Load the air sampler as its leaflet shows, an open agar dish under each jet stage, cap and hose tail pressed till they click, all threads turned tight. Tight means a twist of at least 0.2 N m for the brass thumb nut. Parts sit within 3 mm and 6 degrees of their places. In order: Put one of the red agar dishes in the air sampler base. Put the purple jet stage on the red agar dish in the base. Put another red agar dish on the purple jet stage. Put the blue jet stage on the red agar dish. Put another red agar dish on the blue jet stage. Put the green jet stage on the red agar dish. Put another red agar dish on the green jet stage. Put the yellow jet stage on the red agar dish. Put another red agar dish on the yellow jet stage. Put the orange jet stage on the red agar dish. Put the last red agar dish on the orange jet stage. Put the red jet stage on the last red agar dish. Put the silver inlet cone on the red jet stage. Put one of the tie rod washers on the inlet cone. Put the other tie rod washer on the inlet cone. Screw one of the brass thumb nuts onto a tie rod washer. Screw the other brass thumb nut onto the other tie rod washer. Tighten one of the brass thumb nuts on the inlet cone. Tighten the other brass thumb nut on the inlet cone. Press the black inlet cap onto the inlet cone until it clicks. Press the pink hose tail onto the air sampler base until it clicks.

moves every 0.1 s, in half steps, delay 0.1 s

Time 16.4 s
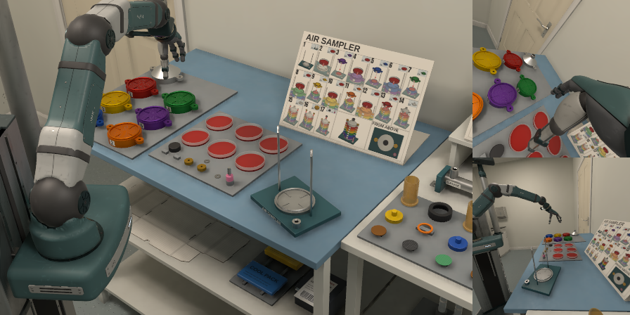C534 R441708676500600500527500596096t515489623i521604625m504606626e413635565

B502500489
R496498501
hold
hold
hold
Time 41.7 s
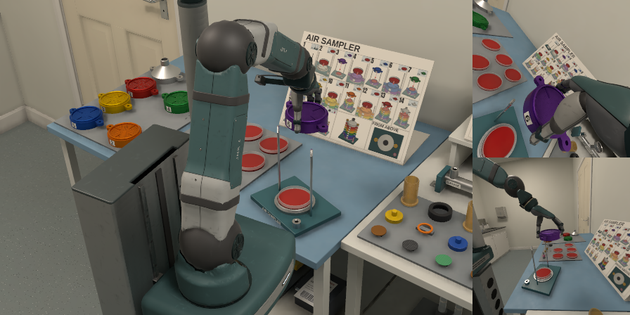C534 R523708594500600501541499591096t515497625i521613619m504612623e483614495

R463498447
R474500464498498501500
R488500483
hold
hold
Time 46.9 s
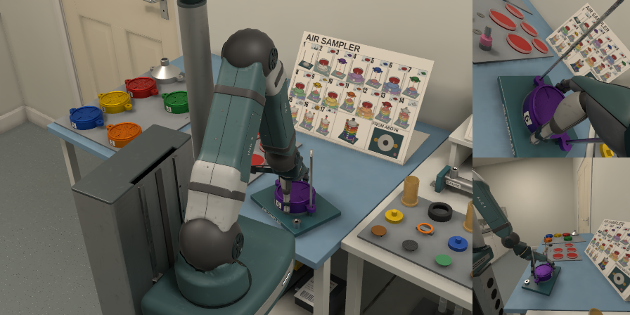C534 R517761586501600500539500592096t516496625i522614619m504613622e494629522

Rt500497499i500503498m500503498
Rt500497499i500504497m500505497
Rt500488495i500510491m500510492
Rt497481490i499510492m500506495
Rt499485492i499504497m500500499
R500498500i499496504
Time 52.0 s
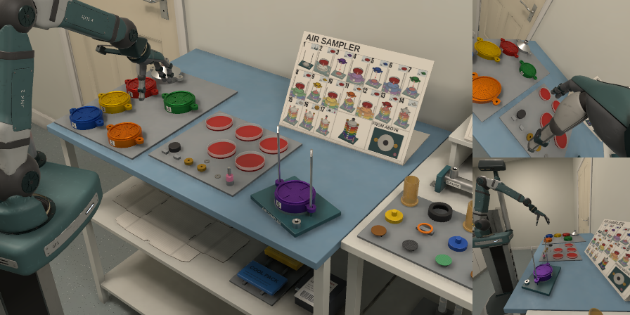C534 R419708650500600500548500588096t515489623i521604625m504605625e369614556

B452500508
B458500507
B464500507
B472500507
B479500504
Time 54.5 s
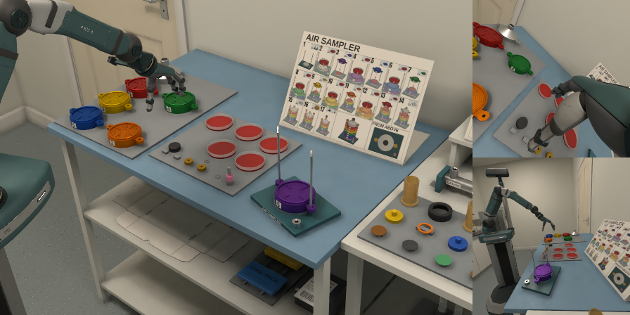C534 R435727660499600499567501574096t515489623i521604625m504605625e370629581

R601540490501514498500
R600542490502514499500
R596550492500512500500
R588558492499510498500
R565572493501506498500
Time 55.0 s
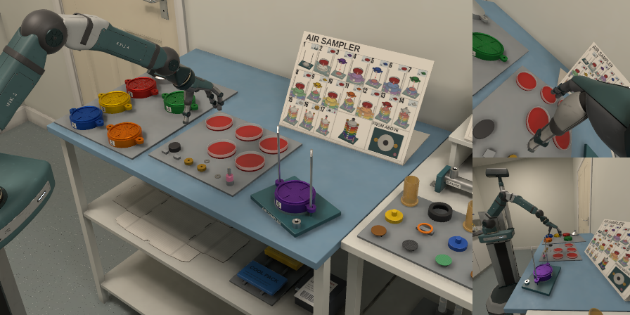C534 R460739658499600499575501566096t515489623i521604625m504605625e385644586

R540580494501504498500
R518570497
R508550498
R501526498
hold
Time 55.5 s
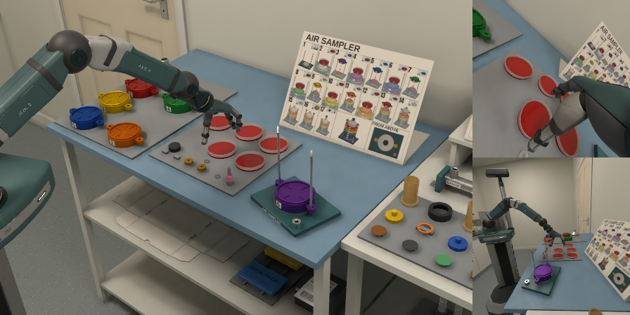C534 R468756657500600499577500564096t515489623i521604625m504605625e392654589

hold
hold
R500476500
R502450499
R510420497500502500500
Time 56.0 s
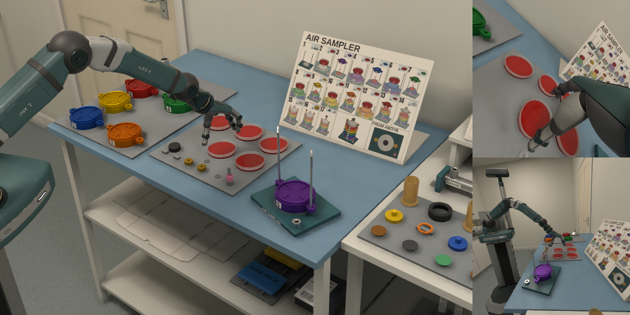C534 R468751657501600500577500564096t515489623i521604625m504605625e390652588

R520406492500504500500
R540400486500506500500
R557404481500508500500
R566410478500510500500
R570414475500510500500
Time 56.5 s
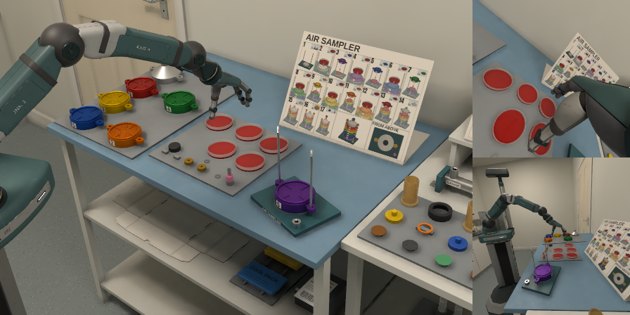C534 R479727653500600500581500559096t515489623i521604625m504605625e390647583

R568416475500508500500
R566422476500508500500
R552438480500506500500
R537458484500504500500
R519478492
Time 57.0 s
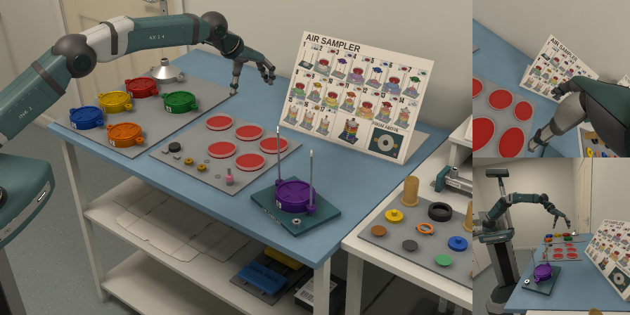C534 R494709648500600499584500554096t515489623i521604625m504605625e397654582

hold
hold
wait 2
B499500500
B491500500
B476500500
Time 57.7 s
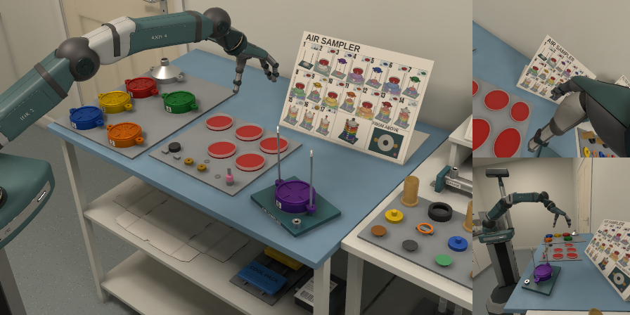C534 R494708647500600499584500554096t515489623i521604625m504605625e396655582

B460500500
B450500501
B449500501
B456500501
B469500500
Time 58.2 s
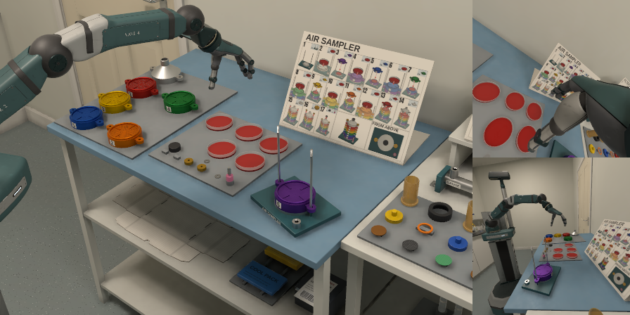C534 R473708655500600499584500554096t515489623i521604625m504605625e374655590

hold
hold
hold
hold
hold
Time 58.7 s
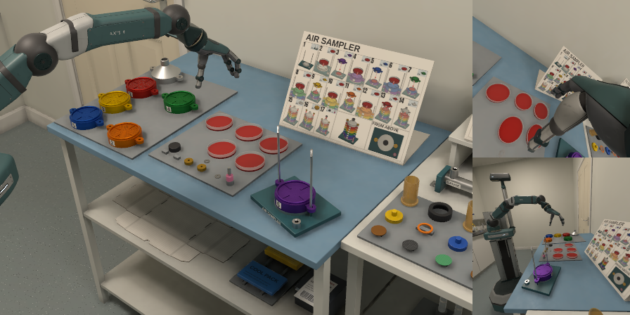C534 R469709657500600499584500554096t515489623i521604625m504605625e371655591

hold
hold
hold
hold
hold
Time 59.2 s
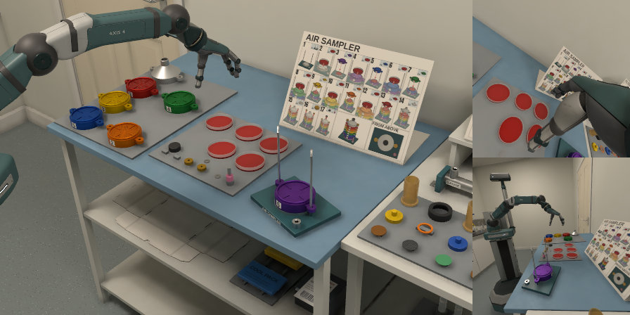C534 R468708657500600499584500554096t515489623i521604625m504605625e371655591

hold
R500518500
R500538500
R499564498
R499582498
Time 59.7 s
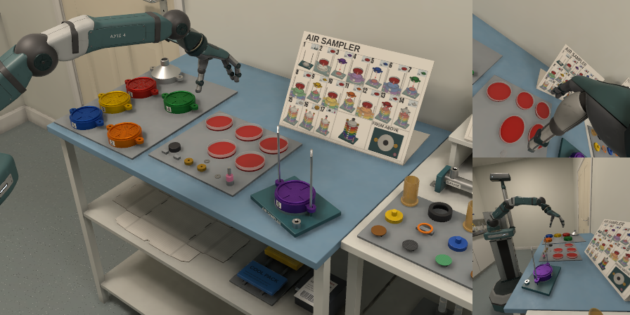C534 R468716657500600499584500554096t515489623i521604625m504605625e371656591

R499592498
R499596498500502500500
R499600498
R499598498
R498592501
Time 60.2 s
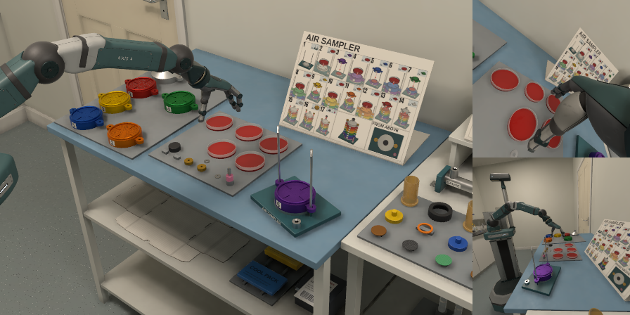C534 R468741657500600500585500553096t515489623i521604625m504605625e374663593

R498584499
R498564499
R499544498
R500520500
R500506500
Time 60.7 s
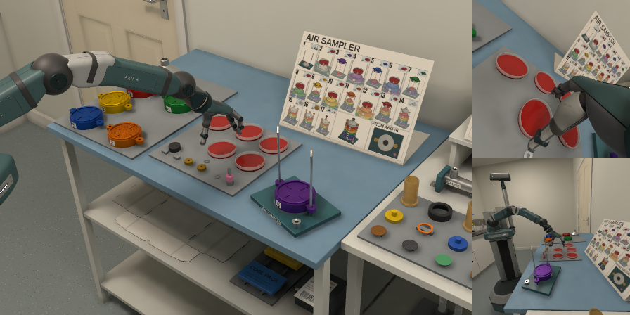C534 R468756656500600500585500553096t515489623i521604625m504605625e377670594

R500500500
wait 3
R500510500502502499500
R500522500
R500530500
R500528500
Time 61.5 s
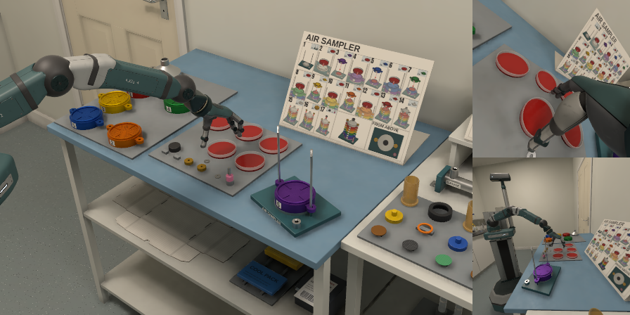C534 R468759657500600501585500553096t515489623i521604625m504605625e377672595

R500528500
R500524500
R500514500
hold
R500500500
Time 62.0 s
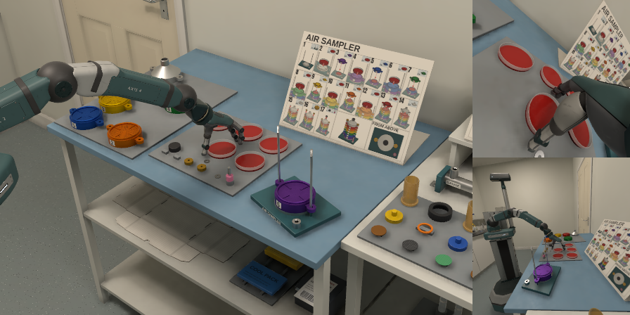C534 R468765657500600501585500553096t515489623i521604625m504605625e378675595

Rt500510501i500489501m500489500
Rt500511501m500488500
Rt500507501i500495500
Rt501500500i500502499m500501500
Rt500504501i500499500m500501500
Rt500509501i500496501m500499500
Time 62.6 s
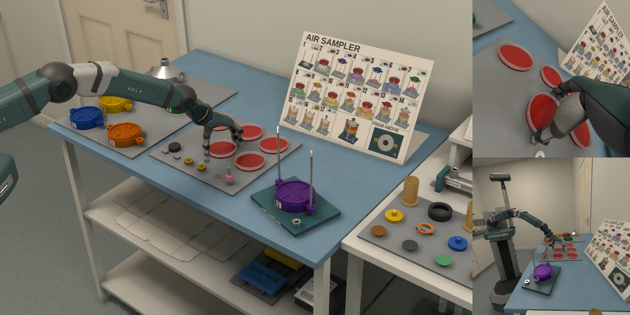C534 R468765657500600501585500553085t515496624i521596625m504596626e378675595

Rt500512501i500493501m500496500
hold
Ri499493501m500495500
hold
hold
hold
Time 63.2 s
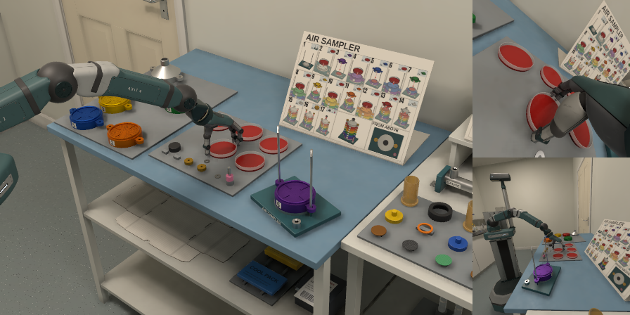C534 R468765657500600501585500553081t515499625i521595626m504595625e378675595

hold
R498500501
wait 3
R499478498
R499454498
R499426498
R501410498
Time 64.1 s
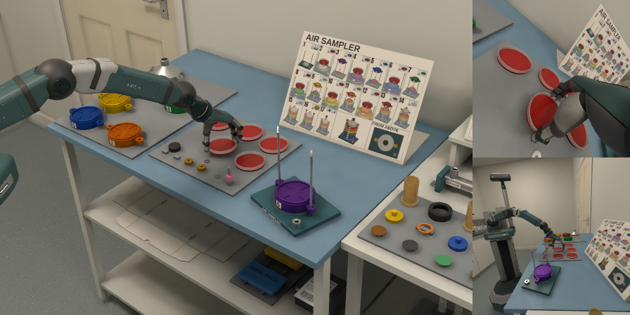C534 R468759657500600501585499553081t515499625i521595626m504595625e376670594

R506400486501502502500
R512404469501506502500
R522412447500508500500
R527426431500510500500
R530434422500512500500
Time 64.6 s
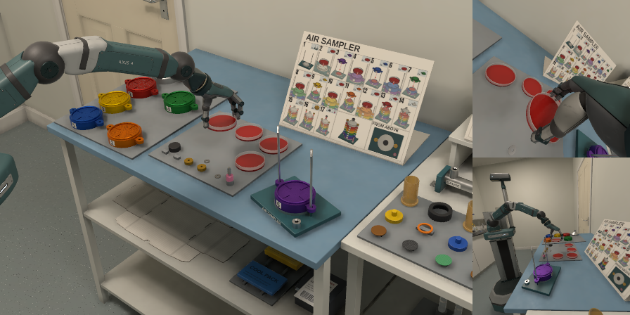C534 R471735649500600501587499549081t515499625i521595626m504595625e374657588

R531438417501514502500
R533436417500514500500
R535436416500512500500
R533442417498512501500
R534446414498514501500
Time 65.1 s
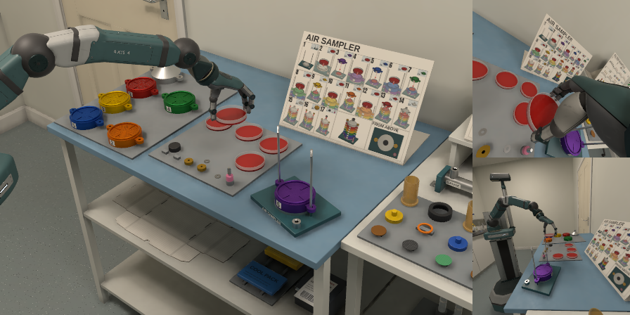C534 R479718628500600501592499538081t515499625i521595626m504595625e374649578

R536454407500516500500
R537462403500516500500
R539474400500516500500
R539486402500516500500
R537496403500514500500
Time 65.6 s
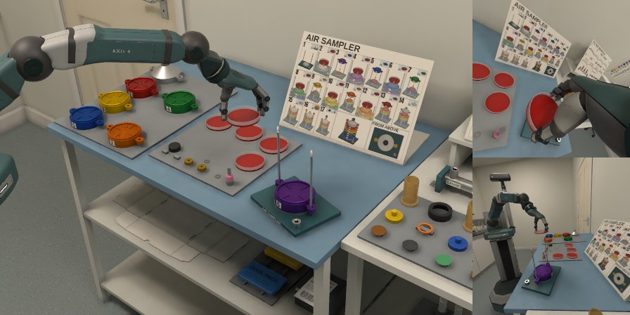C534 R489709604500600501597500525081t515499625i521595626m504595625e377649569

R535500410500514500500
R528500427500510500500
R520500450500506500500
R511500474500504500500
R503500489
